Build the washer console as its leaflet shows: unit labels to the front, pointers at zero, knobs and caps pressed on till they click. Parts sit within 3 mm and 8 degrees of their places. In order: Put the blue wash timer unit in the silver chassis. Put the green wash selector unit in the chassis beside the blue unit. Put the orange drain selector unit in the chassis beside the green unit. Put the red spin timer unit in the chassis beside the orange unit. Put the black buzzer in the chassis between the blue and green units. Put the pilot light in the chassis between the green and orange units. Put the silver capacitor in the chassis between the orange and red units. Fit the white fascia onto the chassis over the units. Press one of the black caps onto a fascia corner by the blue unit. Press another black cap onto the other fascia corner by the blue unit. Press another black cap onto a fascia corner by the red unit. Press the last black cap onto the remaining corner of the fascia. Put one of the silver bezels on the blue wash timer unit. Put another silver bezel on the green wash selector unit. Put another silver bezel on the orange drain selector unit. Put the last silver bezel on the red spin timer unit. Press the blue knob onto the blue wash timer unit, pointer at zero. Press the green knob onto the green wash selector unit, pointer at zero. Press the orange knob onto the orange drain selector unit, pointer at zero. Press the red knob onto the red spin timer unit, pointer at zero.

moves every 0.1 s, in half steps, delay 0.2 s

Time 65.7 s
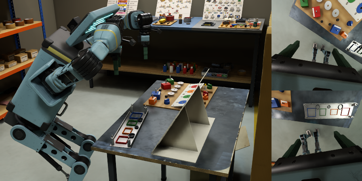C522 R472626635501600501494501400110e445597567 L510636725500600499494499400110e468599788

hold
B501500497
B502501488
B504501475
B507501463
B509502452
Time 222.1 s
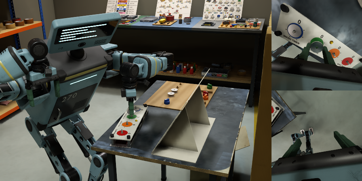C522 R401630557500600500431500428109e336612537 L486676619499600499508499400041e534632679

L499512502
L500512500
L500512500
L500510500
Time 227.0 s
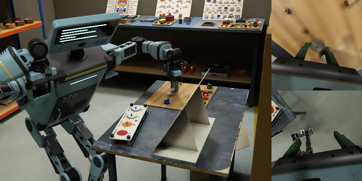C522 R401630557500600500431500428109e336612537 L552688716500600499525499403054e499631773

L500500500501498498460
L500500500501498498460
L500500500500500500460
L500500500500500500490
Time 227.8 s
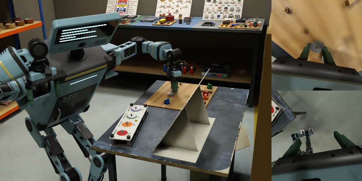C522 R401630557500600500431500428109e336612537 L552688716501600499525499403040e499631773

L487476478
L472476451
L456480425
L447486414
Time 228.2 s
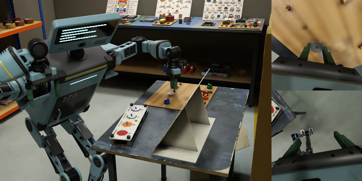C522 R401630557500600499431500428109e336612537 L550683712501600499525499403040e500631773

L446488411
L448490412
L447490414
L446490413
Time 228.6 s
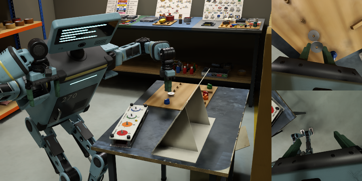C522 R401630557500600499431500428109e336612537 L539680694501600500525500403040e508631766

L444492412
Re500500500 L446494411e557502423
L446494411e556496416
L448492412
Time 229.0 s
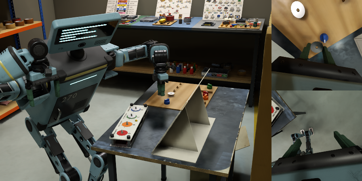C522 R401630557500600499431500428109e336612537 L527678675501600500525500403040e520633754

L446494413
L446494413
L446494413
L446494411e523494389
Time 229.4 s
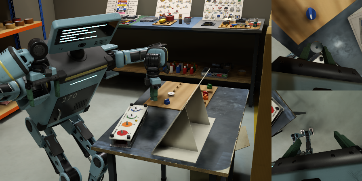C522 R401630557500600499431499428109e336612537 L515677656501600500525500403040e532633733

L446494411e514488390
L446494411
L446496413
L446496413
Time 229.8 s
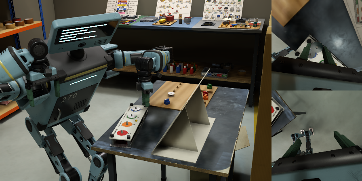C522 R401630557500600499431500428109e336612537 L503675636500600500525500403040e537632708

L446496411
L448496412497500501500
L447498414e469490407
L450500419
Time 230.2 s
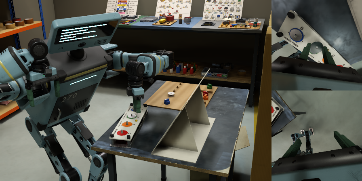C522 R401630557500600499431499428109e336612537 L492675617500600500525500403040e535631683

L457500428
L471506453
L484510475
hold
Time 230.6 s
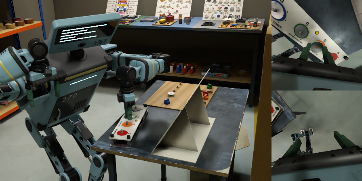C522 R401630557500600499431500428109e336612537 L481675601500600500525500403040e528630664

L499502497
hold
hold
hold
L502502501
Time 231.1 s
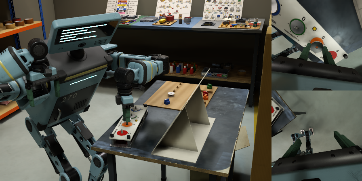C522 R401630557500600500431500428109e336612537 L480676598499600499525499403040e526630661

L502504501
L502508501
L500510500
L500512500
L500512500
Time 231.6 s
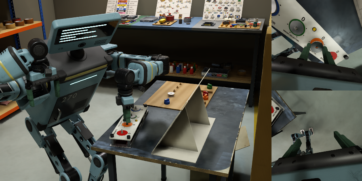C522 R401630557500600500431500428109e336612537 L481677599499600499525499403040e526631661

L499512502
L499512502
L500512500
L500510500
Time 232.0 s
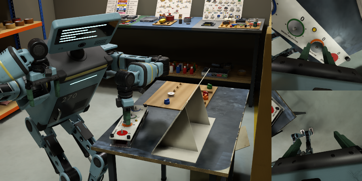C522 R401630557500600500431500428109e336612537 L480680599499600499525499403040e526632661

L500508500
L500506500
hold
hold
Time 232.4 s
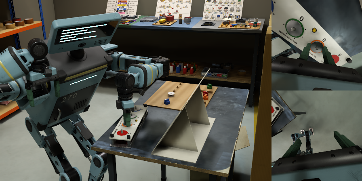C522 R401630557500600500431500428109e336612537 L480682599499600499525499403040e526634661

L500502500500500500510
hold
hold
hold
L501490503
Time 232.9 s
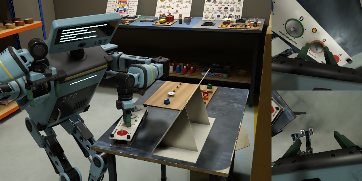C522 R401630557500600500431500428109e336612537 L480682599500600499525499403050e526634661

L504472506
L518460526500498500500
L537456559
L550464581500496500504
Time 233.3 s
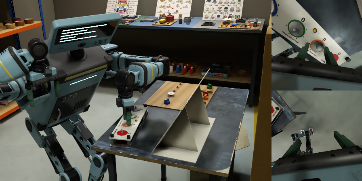C522 R401630557500600500431500428109e336612537 L481678600500600499525499403050e526632662

L558476590502496501500e536488597
L559486593502496501500e533494609
L558492595500496500500e525498614
L558498595500496500500
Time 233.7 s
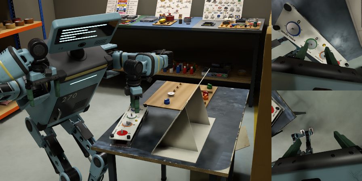C522 R401630557500600500431500428109e336612537 L492671617500600499528499404054e533629678

L561500594502494501500
L560504596502494501500
L560504596
L560506596503496499500
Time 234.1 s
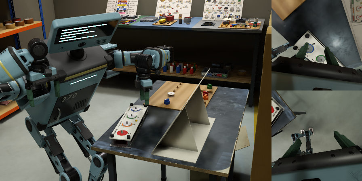C522 R401630557500600500431500428109e336612537 L505671638499600499532499405054e537630704

L559510593503494499500
L559510591
L559510593500496500500
L559510593500494500500
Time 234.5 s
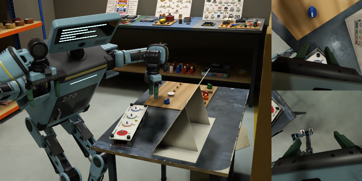C522 R401630557500600500431500428109e336612537 L518673658500600499535499406054e533632730

L559512593
L559514593503496499500
L560516596501494498500
L556516590e447498559
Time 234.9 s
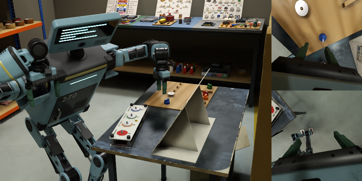C522 R401630557500600500431500428109e336612537 L531675679500600499537499407054e521633753

L552516582500496500500e455502545
L542514565
L527512542
L513510522503498499500
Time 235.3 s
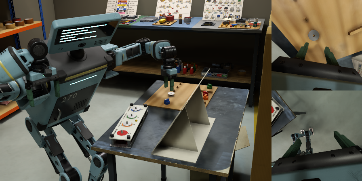C522 R401630557500600499431500428109e336612537 L542679697500600499541499409054e509632766

L505504508
hold
L500500500500500500500
hold
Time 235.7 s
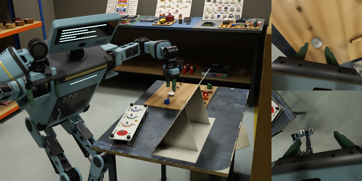C522 R401630557500600500431500428109e336612537 L545680702501600500541499409054e506632768

L500510500
L500528500
L500538500
L500536500
L500526500
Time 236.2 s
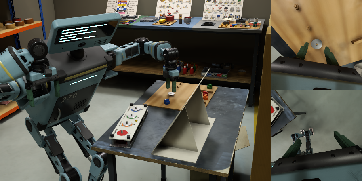C522 R401630557500600500431500428109e336612537 L545684702500600500541499409054e506632769

L500512500
hold
hold
L500500500500500500460
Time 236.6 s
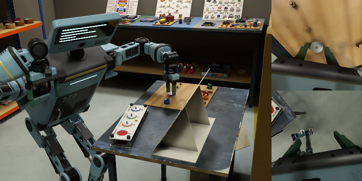C522 R401630557500600500431500428109e336612537 L545689702500600499541499409054e506632769

L500500500500500500460
L500500500500500500460
L500500500500500500490
L500494500500500500490
L500486500500500500490
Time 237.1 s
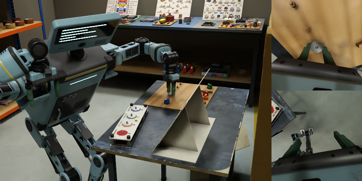C522 R401630557500600500431500428109e336612537 L545689702500600499541499409040e506632769

L498480495
L492476486
L480474462
L464476433
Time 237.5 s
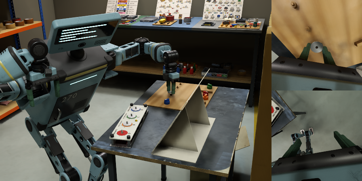C522 R401630557500600499431500428109e336612537 L545686701501600499541499409040e506632768

L452482413
L448486407
L446486407
L445488408
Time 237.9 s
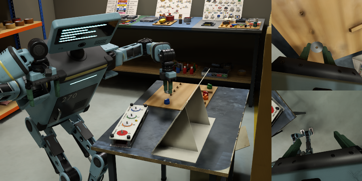C522 R401630557500600499431500428109e336612537 L538681689501600500541499409040e513632762

L445490408e556498414
L446492407
L448490407
L446492407
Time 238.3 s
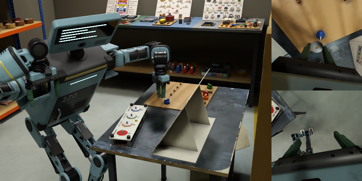C522 R401630557500600499431499428109e336612537 L526679669500600500541500409040e526633745

L448492407
L448492407e524490387
L448492407
L446492407
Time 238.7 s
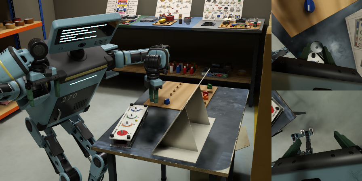C522 R401630557500600499431499428109e336612537 L514677648500600500541500409040e535633722

L446494407
L448494407
L447494409
L447494409e475488398
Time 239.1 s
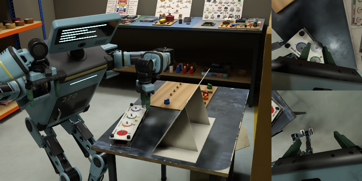C522 R401630557500600499431499428109e336612537 L503675628500600500541500409040e537632696

L446496407e469486402
L448496405
L448496405
L448498407
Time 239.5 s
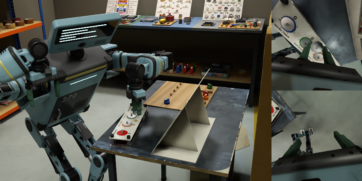C522 R401630557500600499431499428109e336612537 L491674608500600500541500409040e531630673

L450502412
L454504418
L465508435
L480514462
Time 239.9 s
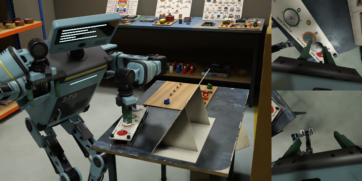C522 R401630557500600499431499428109e336612537 L480673588500600500542500409040e520629653

L493512485
L500506496
hold
hold
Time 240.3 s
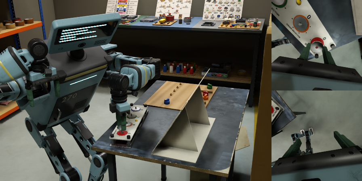C522 R401630557500600499431500428109e336612537 L475676578500600500541500409040e513630645

L500500500
hold
L500504500
L500508500499498502500
L502510501
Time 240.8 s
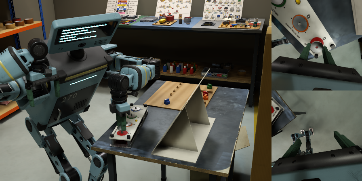C522 R401630557500600500431500428109e336612537 L475676578500600500541500409040e513630645

L502510501500500500500
L500510500
L500512500
L500512500
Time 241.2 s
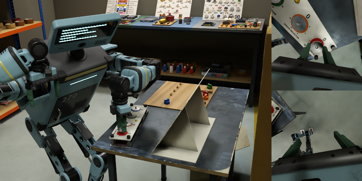C522 R401630557500600500431500428109e336612537 L475678578499600499542500409040e514631645

L500512500
L500512500
L500510500
L500506500
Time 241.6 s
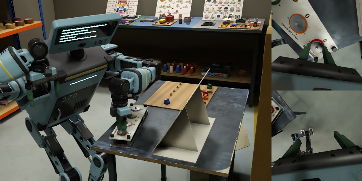C522 R401630557500600500431500428109e336612537 L475681578499600500542500409040e514632645

L500504500
hold
hold
L500502500500500500510
hold
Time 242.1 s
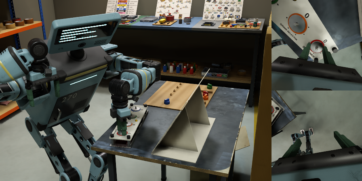C522 R401630557500600499431500428109e336612537 L475682578499600500542500409040e514633645

hold
hold
L501492503
L505478510
L519468529500498500500
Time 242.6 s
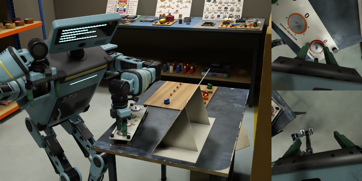C522 R401630557500600500431500428109e336612537 L475682578499600500542500409050e514633645

L536468557
L550474577500496500500
L553484585500496500500
L555490585500496500470e554494589
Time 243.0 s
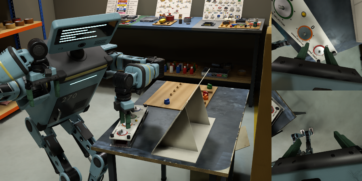C522 R401630557500600500431500428109e336612537 L480676587499600499543500410050e519631651

L557494586502496501500e547494591
L556496588502496501500
L554500587502496501500
L555502585502496501500
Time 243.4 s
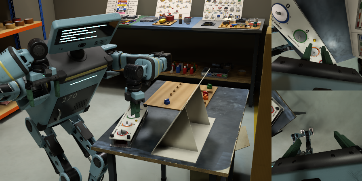C522 R401630557500600500431500428109e336612537 L492673606499600499546499411023e530629670

L557502586501496498500
L557504586501496498500
L555506585502496501500
L555508585502496501500e499502603
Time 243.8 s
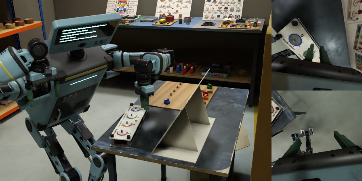C522 R401630557500600500431500428109e336612537 L504674624500600499548499413020e536631691

L555508585502494501500e492500604
L555508585e485500606
L553510585500496500500
L555512585501496498500
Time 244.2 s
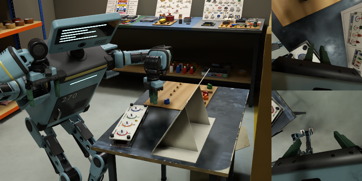C522 R401630557500600500431500428109e336612537 L516676643500600499552499414020e536632714

L555514585501496498500
L552516582500496500500
L549516574502496501500
L537516559502496501500
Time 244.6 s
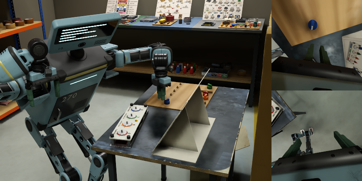C522 R401630557500600500431500428109e336612537 L528678662500600499554499416020e530633736

L524516537
L512512520
hold
L502500501
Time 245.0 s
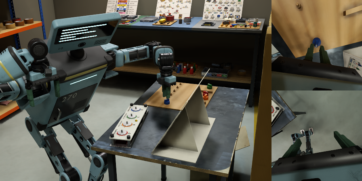C522 R401630557500600500431500428109e336612537 L535682673500600499556500417020e524634749

hold
hold
L500512500
L500522500500498500500
L500524500
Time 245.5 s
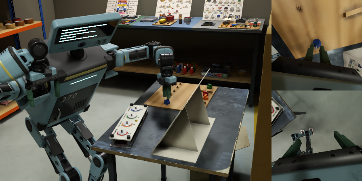C522 R401630557500600500431500428109e336612537 L536682673500600499556500417020e523634749

L502520501501500498480
hold
L500502500500500500500
L500500500
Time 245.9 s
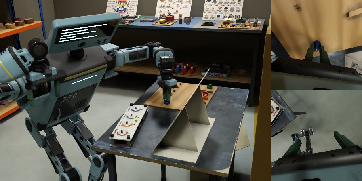C522 R401630557500600499431500428109e336612537 L536687673500600500556500417016e523635749

L498498499500498500500
L493486495500492500500
L487474489500480500500
L472470479500458500500
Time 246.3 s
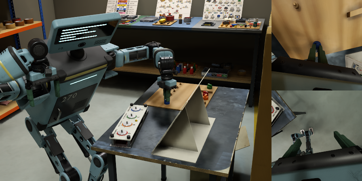C522 R401630557500600500431500428109e336612537 L536687673500600500557500418009e523635749

L459470467500440500500
L452472462498430499500e520492465
L452476462500426500500e521488461
L452480462499426502500
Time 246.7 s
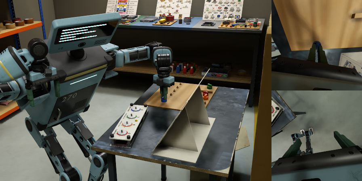C522 R401630557500600499431500428109e336612537 L530681668501600500578499437009e526634745

L451482460499428502500
L450482462500428500500
L450482462500426500500
L450484462500426500500
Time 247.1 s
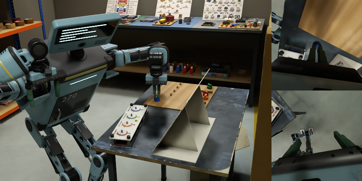C522 R401630557500600499431500428109e336612537 L519676660500600499599500487009e530632736

L452486462500426500500e516482442
L452486462500426500500
L450488462500426500500
L450490462500426500500
